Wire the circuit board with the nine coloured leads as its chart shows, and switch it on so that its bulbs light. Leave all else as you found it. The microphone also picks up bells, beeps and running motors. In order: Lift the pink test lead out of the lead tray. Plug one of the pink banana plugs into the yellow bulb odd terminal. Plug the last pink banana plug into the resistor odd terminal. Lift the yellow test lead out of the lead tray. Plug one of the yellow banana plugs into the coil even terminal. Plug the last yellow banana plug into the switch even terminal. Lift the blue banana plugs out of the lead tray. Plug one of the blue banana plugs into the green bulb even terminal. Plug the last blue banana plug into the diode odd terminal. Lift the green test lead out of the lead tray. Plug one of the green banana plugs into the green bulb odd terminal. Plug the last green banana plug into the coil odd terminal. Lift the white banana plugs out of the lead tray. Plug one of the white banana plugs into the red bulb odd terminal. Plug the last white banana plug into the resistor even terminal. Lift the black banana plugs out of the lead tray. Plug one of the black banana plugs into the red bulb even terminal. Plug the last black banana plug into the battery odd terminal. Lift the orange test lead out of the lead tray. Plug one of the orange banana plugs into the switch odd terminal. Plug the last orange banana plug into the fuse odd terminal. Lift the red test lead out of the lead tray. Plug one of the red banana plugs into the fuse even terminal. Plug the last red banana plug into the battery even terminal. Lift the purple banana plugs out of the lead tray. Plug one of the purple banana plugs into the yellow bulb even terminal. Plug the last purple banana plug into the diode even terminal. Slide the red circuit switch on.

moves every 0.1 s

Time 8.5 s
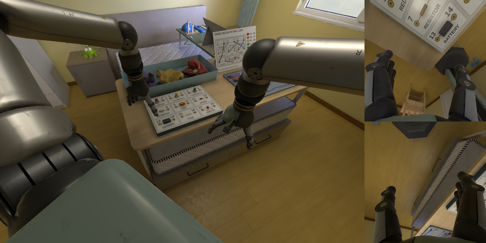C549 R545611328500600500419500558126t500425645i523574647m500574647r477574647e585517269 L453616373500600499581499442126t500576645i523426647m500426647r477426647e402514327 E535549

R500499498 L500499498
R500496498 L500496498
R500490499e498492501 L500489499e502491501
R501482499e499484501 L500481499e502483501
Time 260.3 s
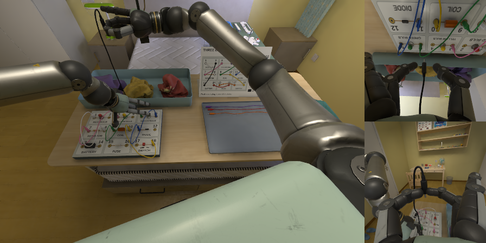C554 R438549375403500476476500597005t500487628i523591639m500509631r477591638e563568338 L436627359500588548400500500032t500525645i523398629m500476647r477401632e381537278 E481554

L506499507503486499500
L502499503501493500500
hold
hold
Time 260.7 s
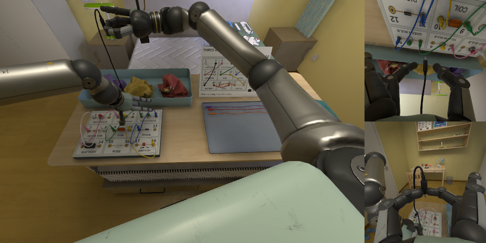C554 R438549375403500476476500597005t500487628i523591639m500509631r477591638e563568338 L437627361495587549400500491032t500525645i523398629m500476647r477401632e385538282 E481554

Rm500495497
L500500498
hold
L500500502t500496500m500504500r500497497
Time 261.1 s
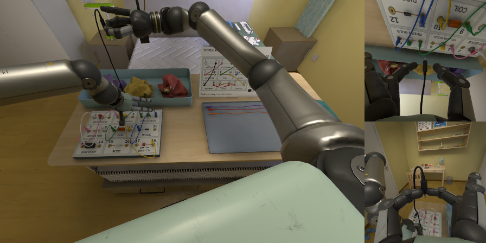C554 R438549375403500476476500597005t500487628i523591639m500509631r477591638e563568338 L437627360495587549400500491032t500525645i523398629m500476647r477401632e385538282 E481554

L499499507501501500500t500495500m500505500
L499499509t500495500m500505500
L499499507t500495500m500505500
L500499503t500495500m500505500e504498503
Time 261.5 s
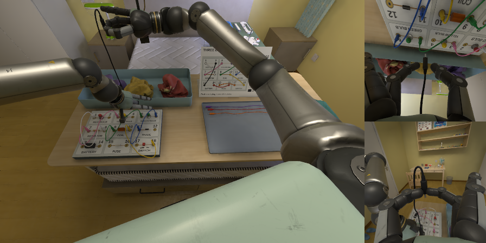C554 R438549375403500476476500597005t500487628i523591639m500509631r477591638e563568338 L437628364496587550400500492020t500520645i523398629m500482647r477401633e386539283 E481554

Lt500495500m500505500
L500499499t500495500m500505500
Lt500495500m500505500
Lt500495500m500505500
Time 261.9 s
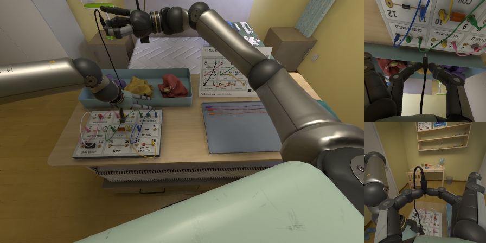C554 R438549375403500476476500597005t500487628i523591639m500509631r477591638e563568338 L436628364496587550400500492009t500514645i523398629m500487647r477401633e386538283 E481554

Lt500495500m500505500
Lt500496498m500507497
Lt500488494i500504504m500520490r500499499
Lt500480489i500506505m500531481r500502501
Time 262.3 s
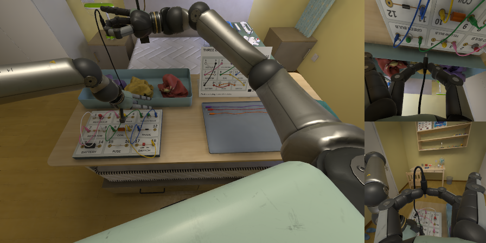C554 R438549375403500476476500597005t500487628i523591639m500509631r477591638e563568338 L436628364496587550400500492005t500512644i523399631m500489646r477402634e386538283 E481554

Lt500478488i500506505m500533479r500505504
Lt500478488i500506505m500534479r500505504
Li500506505r500503502
Lt500479489i500507505r500502502
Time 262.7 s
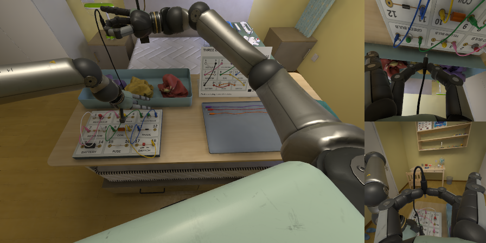C554 R438549375403500476476500597005t500487628i523591639m500509631r477591638e563568338 L436628364496587550400500492004t500511644i523405636m500490646r477409639e386538283 E481554

L501498498r500502501
hold
Li500504503
Li500505503r500498499
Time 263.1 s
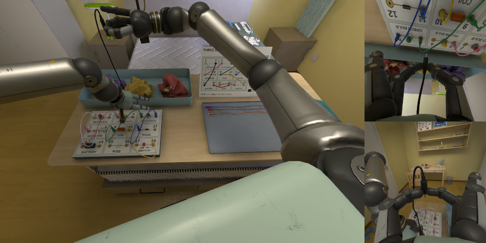C554 R438549375403500476476500597005t500487628i523591639m500509631r477591638e563568338 L437627364496587550400500492004t500511644i523412640m500490646r477415642e386538283 E481554

Li500504502
R501500498 L498499499i500501500
R501506500 L491500500500504500500i500501500
R501515503 L480502502499508499500i500503502
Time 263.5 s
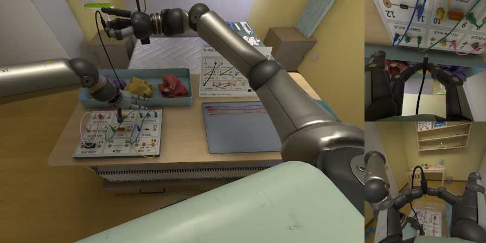C554 R438551375403500476476500597005t500487628i523591639m500509631r477591638e563568338 L434628364498587550400500496004t500511644i523415642m500490646r477412641e385538282 E481554

R501531508 L465505504499513499500i500505502
R502544512 L454507506499518498500
R503551514 L445508507499523497500
R504551514 L443508508500524497500i500503501e483507481
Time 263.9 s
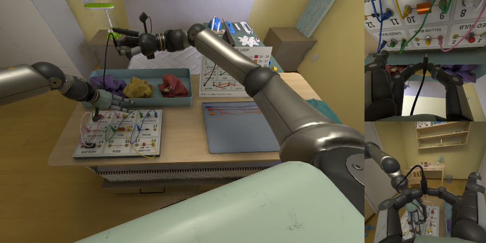C554 R439570381403500476476500597005t500487628i523591639m500509631r477591638e562573337 L414631368515588546403504524004t500511644i523420644m500490646r477411640e374541272 E481554

R505551514 L442509508501524498500e490506488
R505551513 L448511508502523498500e498510499
R504550514 L463519505502516498500
R504548514499500500500 L477527502501510499500
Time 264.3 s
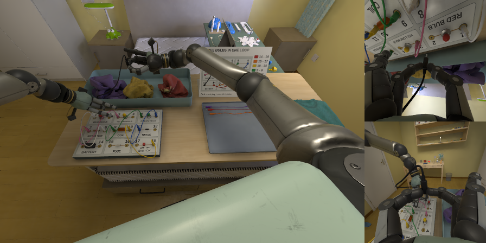C554 R441593387403500476476500597005t500487628i523591639m500509631r477591638e556577336 L395638371530586541414506550004t500511644i523422645m500490646r477411640e372545269 E481554

R503536509 L491529500500505500500
R503521505500500499500 L498525500
R503508501 L502518498
Rt500502499 L501510498
